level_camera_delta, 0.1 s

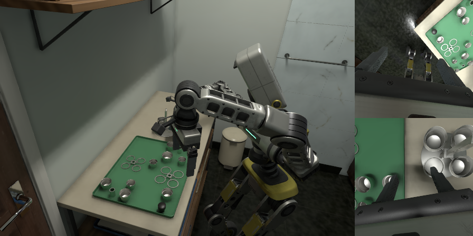R -2 752 1169, -41 91 3, 6 -1 100, 71. L 38 466 540, 0 100 0, -33 0 95, 110. Base. Camera 869, 2 52 86, 100 -5 0

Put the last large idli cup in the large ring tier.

R496506446499504499500 L500500500 B500500500
